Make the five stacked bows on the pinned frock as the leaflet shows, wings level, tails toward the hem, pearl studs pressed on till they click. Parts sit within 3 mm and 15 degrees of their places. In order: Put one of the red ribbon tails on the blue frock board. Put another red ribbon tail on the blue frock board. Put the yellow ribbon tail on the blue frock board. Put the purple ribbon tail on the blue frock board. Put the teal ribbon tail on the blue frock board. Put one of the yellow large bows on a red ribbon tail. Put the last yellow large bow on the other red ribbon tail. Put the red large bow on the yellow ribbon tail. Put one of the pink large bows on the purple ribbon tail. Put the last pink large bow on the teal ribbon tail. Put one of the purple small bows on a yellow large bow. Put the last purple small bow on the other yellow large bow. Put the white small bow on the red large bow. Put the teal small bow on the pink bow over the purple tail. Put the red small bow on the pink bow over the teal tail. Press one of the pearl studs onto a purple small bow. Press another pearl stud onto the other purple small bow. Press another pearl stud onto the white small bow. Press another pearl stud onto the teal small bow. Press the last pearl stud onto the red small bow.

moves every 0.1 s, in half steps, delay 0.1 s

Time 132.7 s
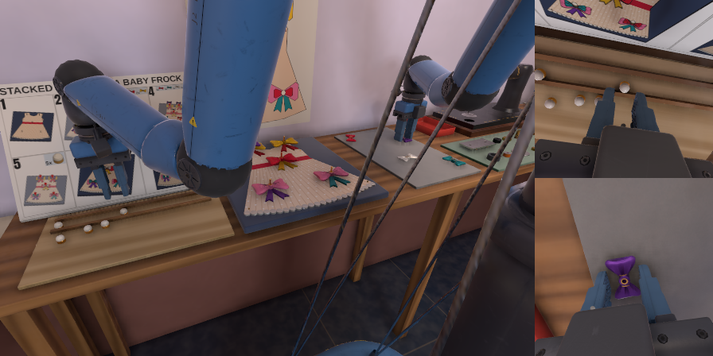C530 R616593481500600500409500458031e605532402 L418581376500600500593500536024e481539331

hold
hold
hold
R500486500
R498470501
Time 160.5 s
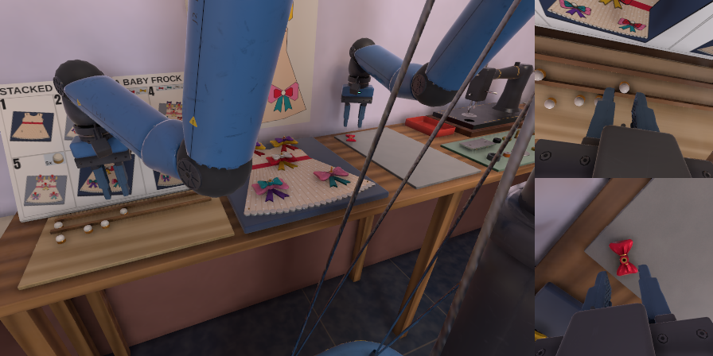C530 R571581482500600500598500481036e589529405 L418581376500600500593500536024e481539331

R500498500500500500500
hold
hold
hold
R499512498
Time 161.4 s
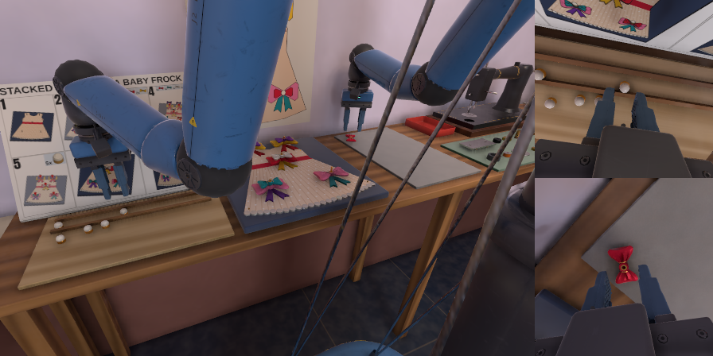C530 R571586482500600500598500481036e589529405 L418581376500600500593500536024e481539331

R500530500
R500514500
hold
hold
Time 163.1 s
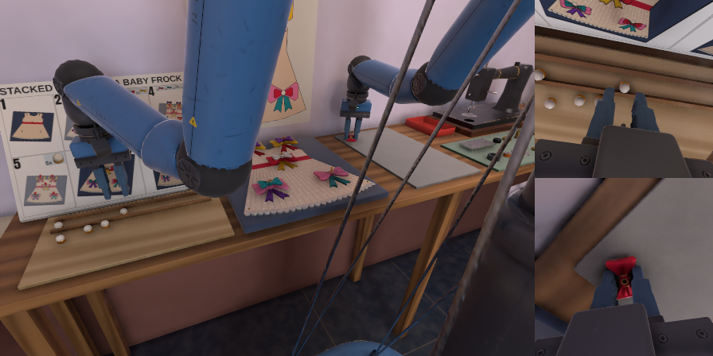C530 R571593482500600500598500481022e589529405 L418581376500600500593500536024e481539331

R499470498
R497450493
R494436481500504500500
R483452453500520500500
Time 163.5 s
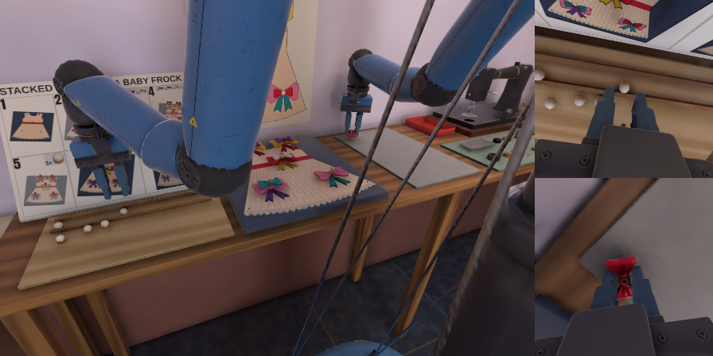C530 R571585481500600500598500481022e589530403 L418581376500600500593500536024e481539331

R470478423498536501500
R466492408498542501500
R463496403500542500500
R462500401500542500500
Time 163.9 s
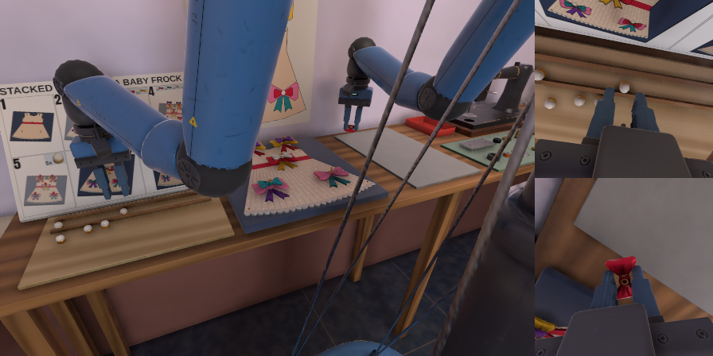C530 R565580467500600500591500459022e589535392 L418581376500600500593500536024e481539331

R462502401498544501500
R462500401498546501500
R462500401498546501500
R462500401498544501500
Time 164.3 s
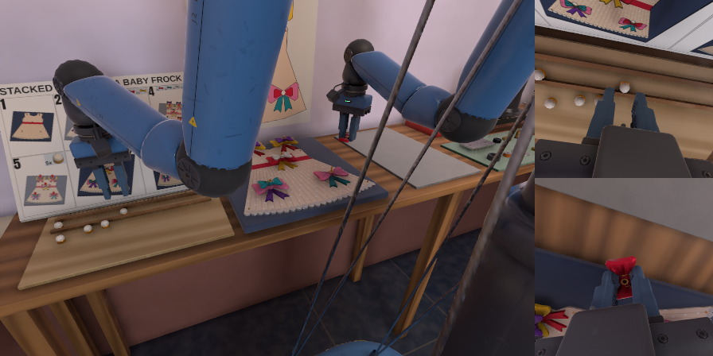C530 R557579446500600501573500431022e592540376 L418581376500600500593500536024e481539331

R463500403498540501500
R466500408498536501500
R469500420498534501500
R477500444498524501500
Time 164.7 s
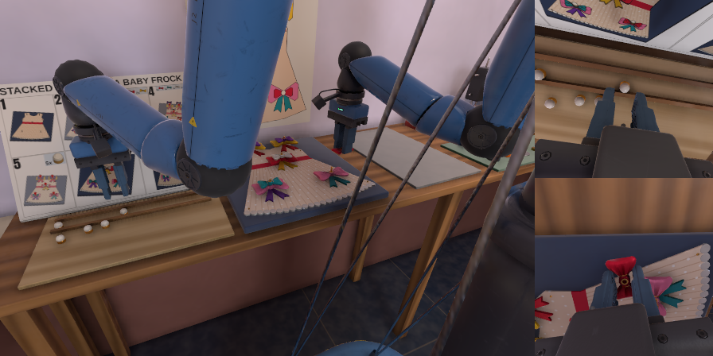C530 R549579424500600501548500412022e597541364 L418581376500600500593500536024e481539331

R487502466498514501500
R495502485498508501500
R498500495
hold
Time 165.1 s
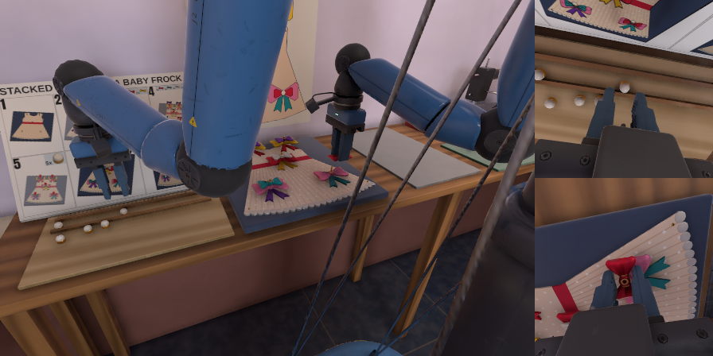C530 R545579416500600500536500407022e599542361 L418581376500600500593500536024e481539331

R500500500
R499500498
R491502491
R483506481
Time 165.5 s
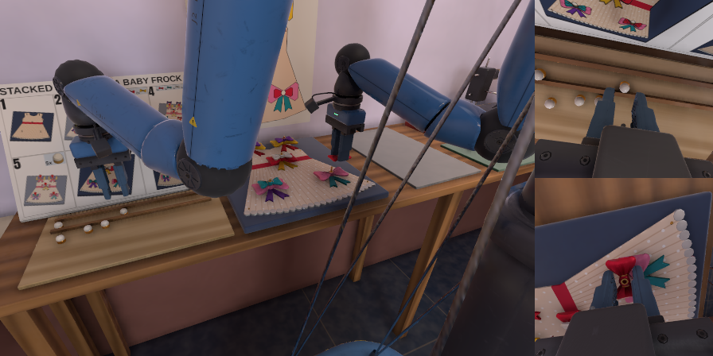C530 R545579415500600500536500407022e599542361 L418581376500600500593500536024e481539331

R475508474
R473508473
R484508483
R495510494
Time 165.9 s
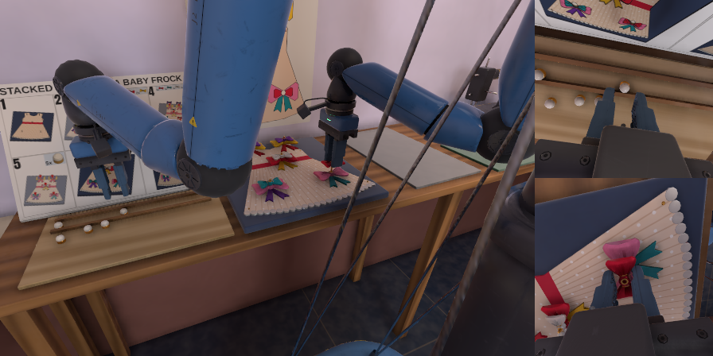C530 R540581410500600500536500407022e599542361 L418581376500600500593500536024e481539331

R499510498
R500508500
R501510502
R502512499
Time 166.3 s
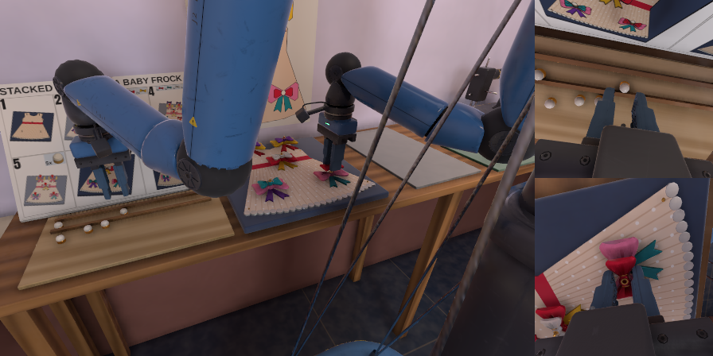C530 R539583410500600500536500407022e600542360 L418581376500600500593500536024e481539331

R500512500
R500510500
R500506500
hold
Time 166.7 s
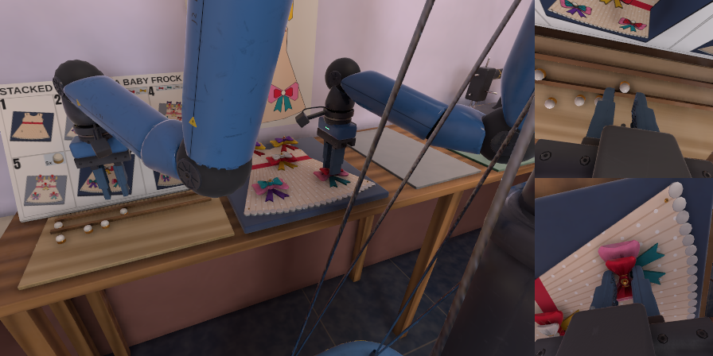C530 R540586410500600500536500407022e600542360 L418581376500600500593500536024e481539331

hold
R500500500500500500514
R500500500500500500512
hold
hold
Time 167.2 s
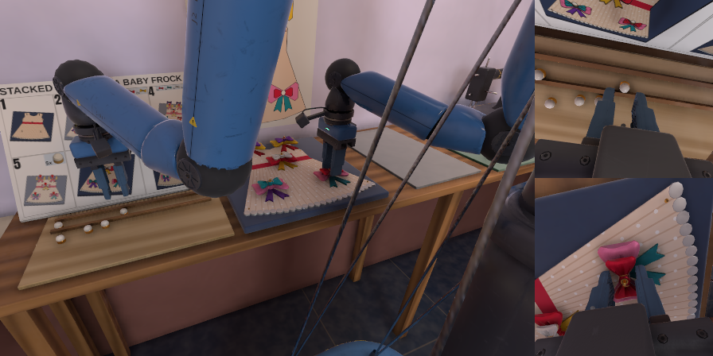C530 R540586410500600500536500407036e600542360 L418581376500600500593500536024e481539331

hold
hold
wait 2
R500486500
R503472501500500500506
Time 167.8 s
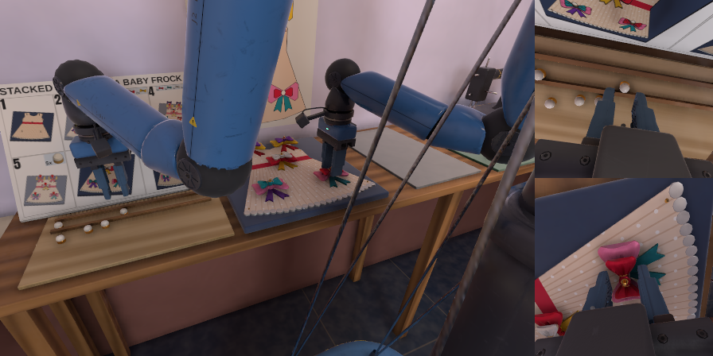C530 R540585410500600500536500407034e600542360 L418581376500600500593500536024e481539331

R516462511
R535460519500500500520
R559474533
R579492546500500500515
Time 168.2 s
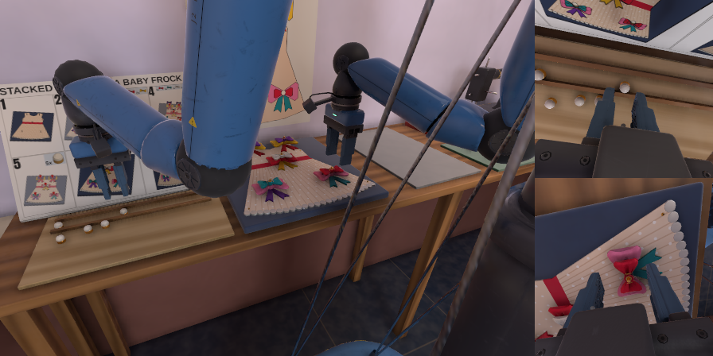C530 R545578413499600500536500407054e600542360 L417581376500600500593500536024e481539331

R590500550
R590502550501500497515
R588500551
R589500552501500497512
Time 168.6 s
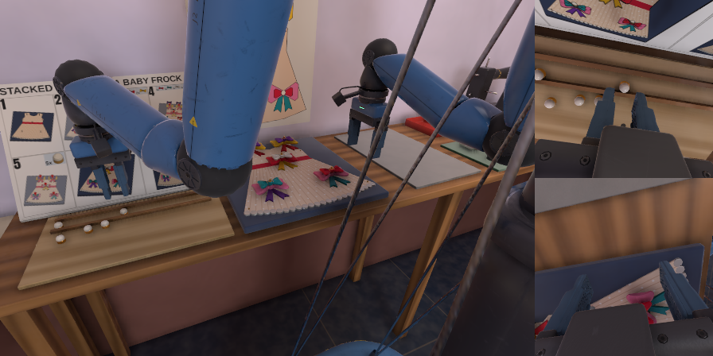C530 R564577424499600500536500407083e602541357 L418581376500600500593500536024e481539331

R589502552
R589502552
R591504552
R588506551
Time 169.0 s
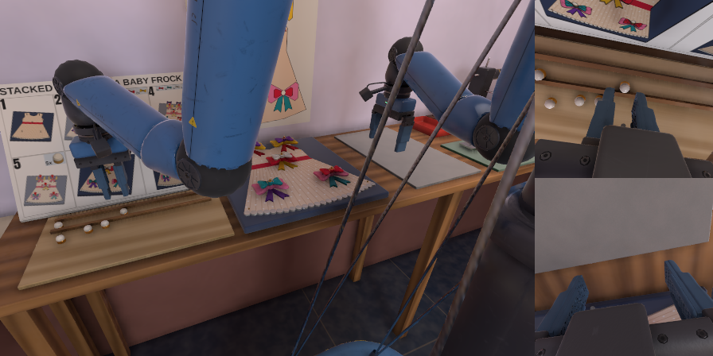C530 R584578435500600500536500407094e600542360 L417581376500600500593500536024e481539331

R583506548
R574506544
R553504531
R532502518
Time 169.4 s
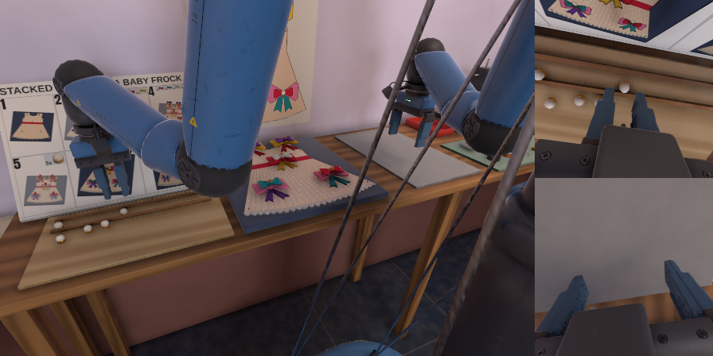C530 R601579445500600500536500407094e600541368 L418581376500600500593500536024e481539331

R515500509
hold
hold
L500510500
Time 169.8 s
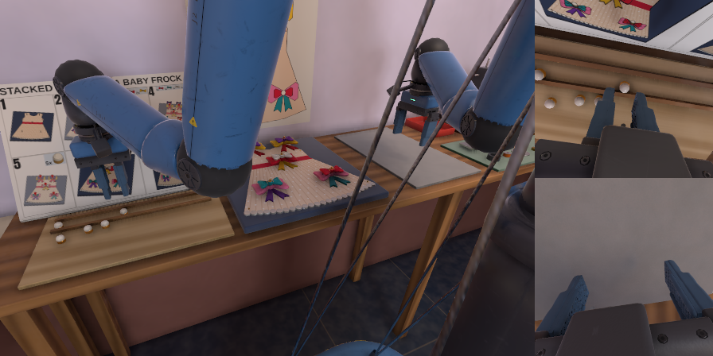C530 R604579447500600500536500407094e600541370 L418581376500600500593500536024e481539331

L502522499
L503530501
L503534501
L502532499
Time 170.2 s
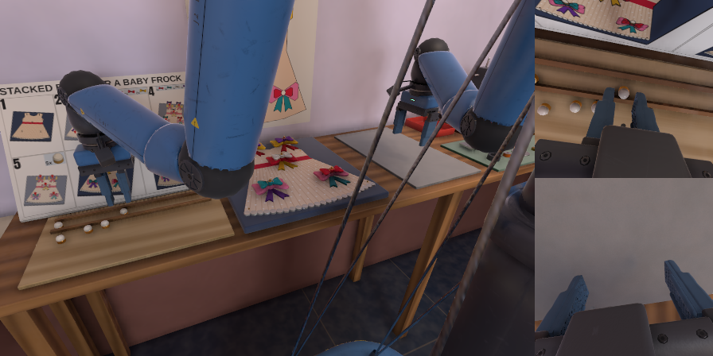C530 R604579447500600500536500407094e600541370 L418587376500600500593500536024e482539331

L499528498
L500524500
L500520500
R500500500
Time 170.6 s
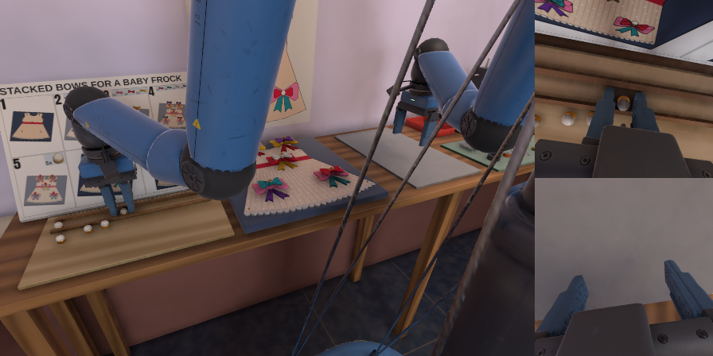C530 R604579447500600500536500407094e600541370 L418593376500600500593500536024e483539330

L502502499
L502500499500500500476
hold
hold
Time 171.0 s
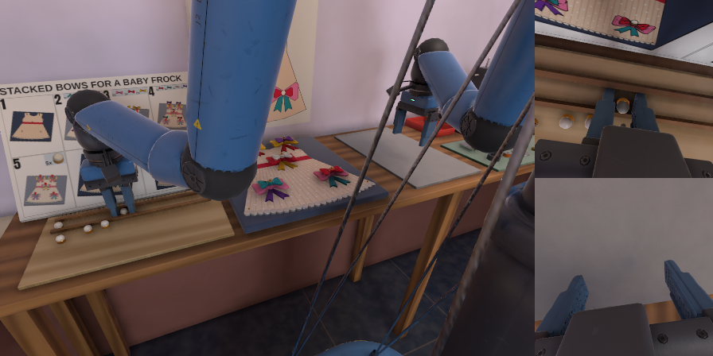C530 R604579447500600500536500407094e600541370 L418593376500600500593500536024e483539330

hold
hold
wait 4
L500496500
L500486500
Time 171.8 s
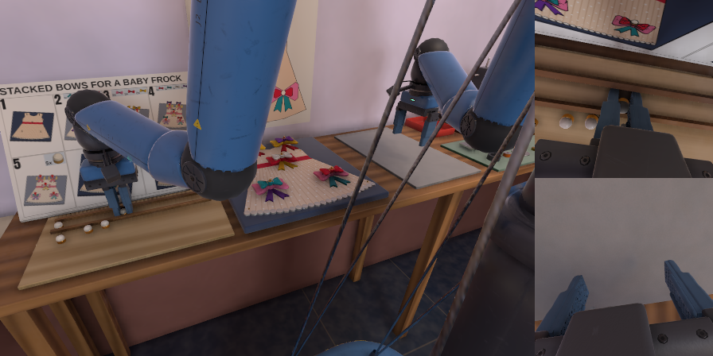C530 R604579447500600500536500407094e600541370 L418593376500600500593500536014e483539330

L500472500
L506450504
L518436512
L547452527
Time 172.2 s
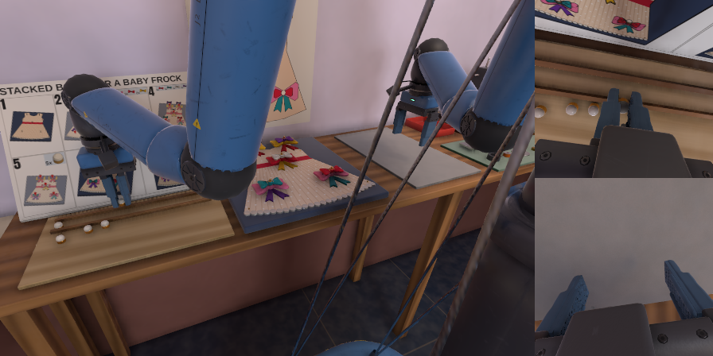C530 R604579447500600500536500407094e600541370 L420583377499600500593501536014e483539331

L574478544
L588494551
L593500553
L593502553
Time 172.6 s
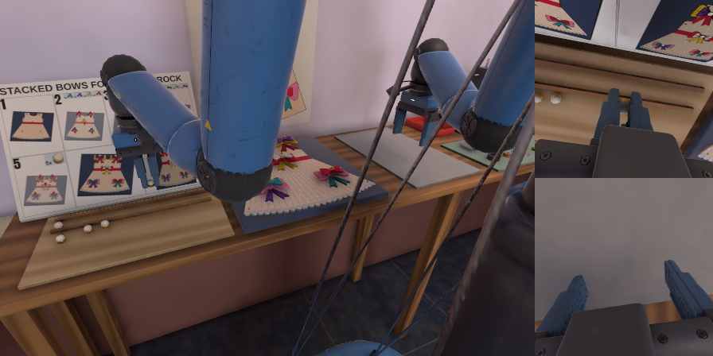C530 R604579447500600500536500407094e600541370 L438580387499600500593501536014e490540330

L592500553
L593500553
L592500555
L589500561
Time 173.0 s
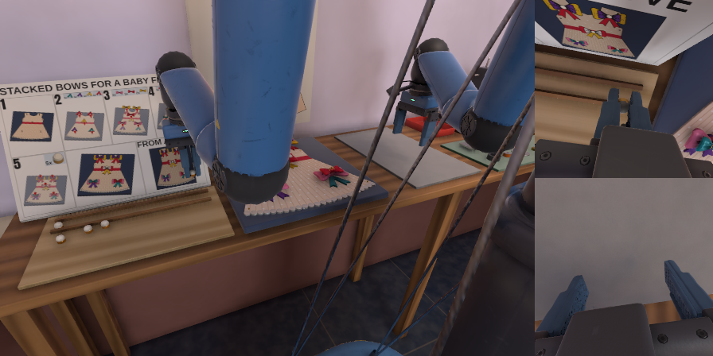C530 R604579447500600500536500407094e600541370 L456580398499600500593501536014e493540330

L582500566
L564498581
L546496593
L534494601
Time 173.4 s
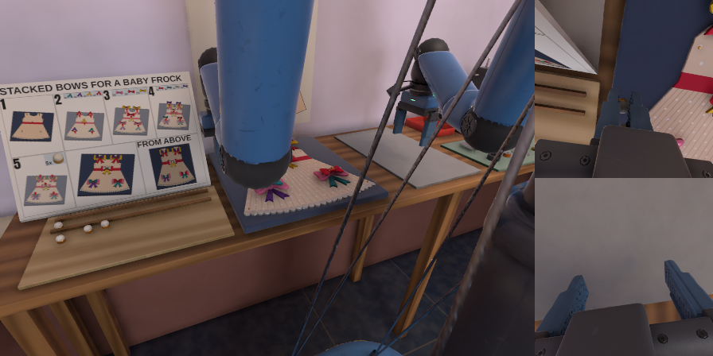C530 R604579447500600500536500407094e600541370 L473580417499600500593501536014e494538342

L525494605
L520492605
L520492603
L519492597
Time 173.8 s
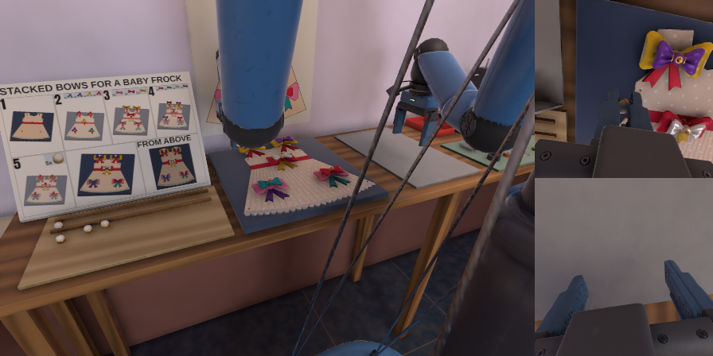C530 R604579447500600500536500407094e600541370 L478579440500600500593500536014e492530362

L517492587
L511494563
L506496539
L504498518
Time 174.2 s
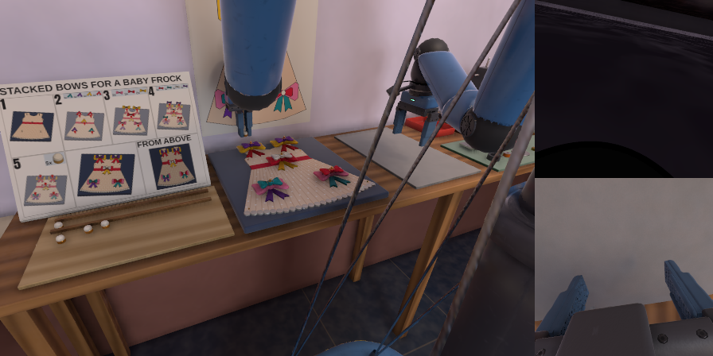C530 R604579447500600500536500407094e600541370 L481578453500600500593500536014e492522374

hold
hold
L505504496
L510510493
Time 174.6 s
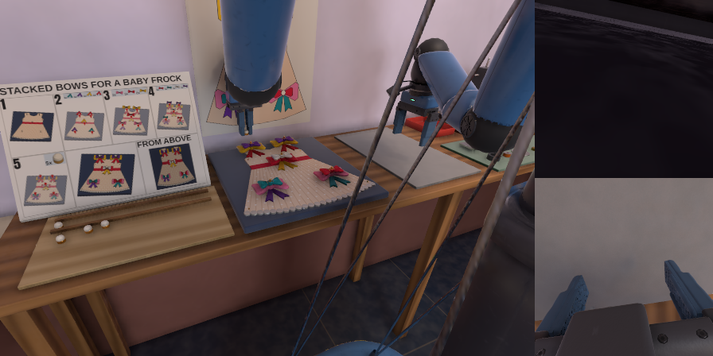C530 R604579447500600500536500407094e600541370 L481578455500600501593500536014e492521376

L516516491
L517516490
L510514493
L503512497
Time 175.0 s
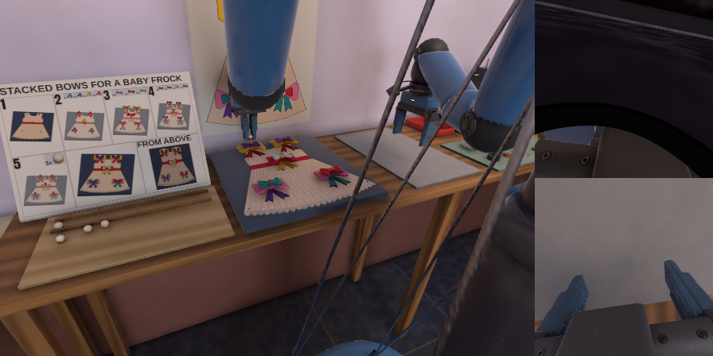C530 R604579447500600500536500407094e600541370 L485581453500600500593500536014e494523373

L500508500
L500506500
L500506500
L500508500
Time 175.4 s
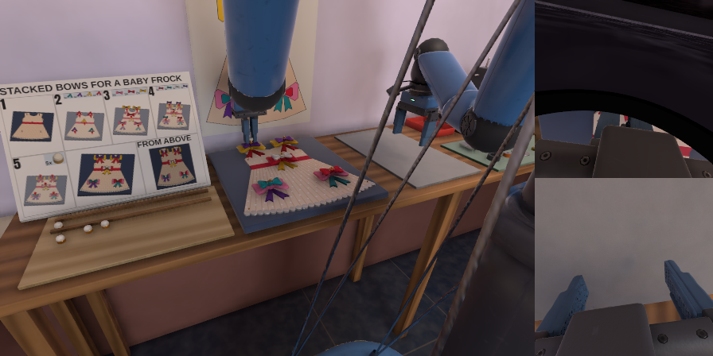C530 R604579447500600500536500407094e600541370 L485583453500600500593500536014e494523373

L500508500
L500506500
L499506498
hold
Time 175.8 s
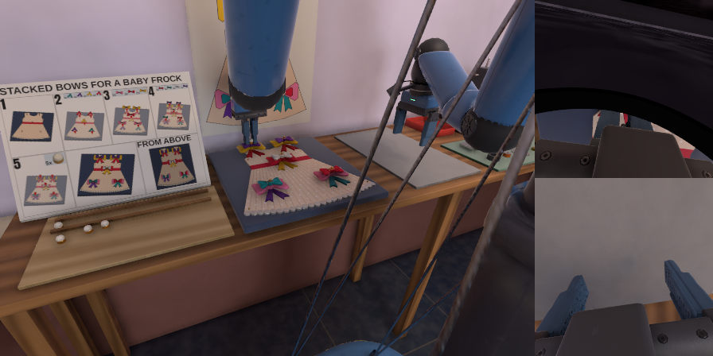C530 R604579447500600500536500407094e600541370 L485584453500600501593500536014e494522374

L499502498
L499500498
L500498500
hold
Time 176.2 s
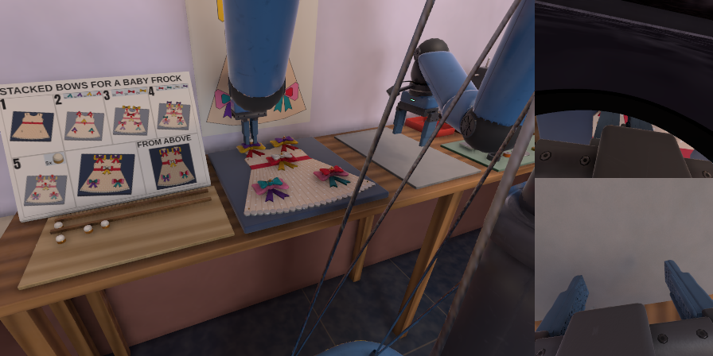C530 R604579447500600500536500407094e600541370 L485584453500600500593500536014e494523373

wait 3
L500496500
hold
hold
L500496500500500500514
L500496500500500500510
hold
hold
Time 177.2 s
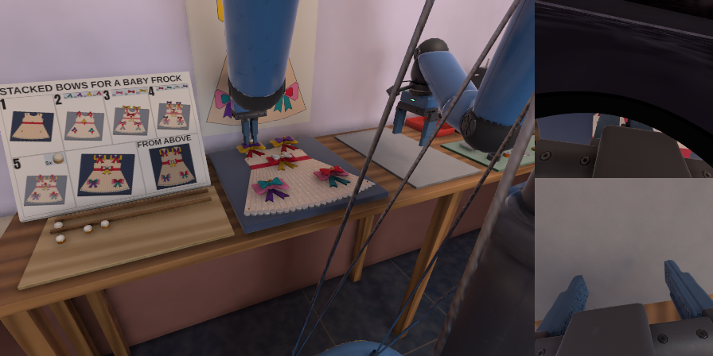C530 R604579447500600500536500407094e600541370 L485584453500600500593500536014e494523374

hold
hold
hold
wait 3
L499502498
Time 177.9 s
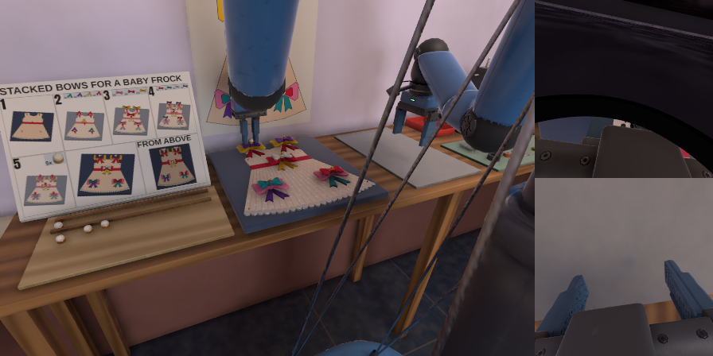C530 R604579447500600500536500407094e600541370 L485583453500600500593500536024e494522374

hold
hold
hold
L502486499
L499472494
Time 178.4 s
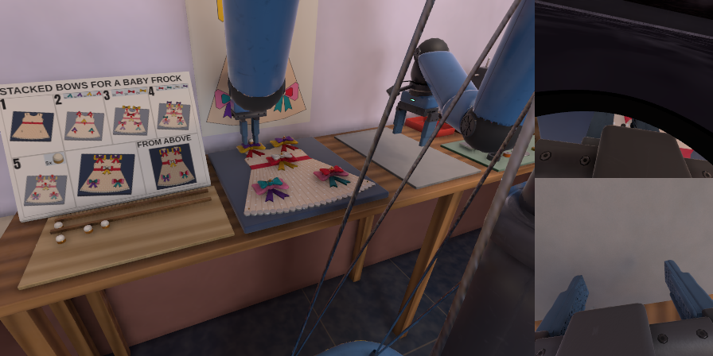C530 R604579447500600500536500407094e600541370 L485583453500600500593500536024e494523373

L491470469500498500500
L479476439500498500503
L473488416500498500500
L467498401
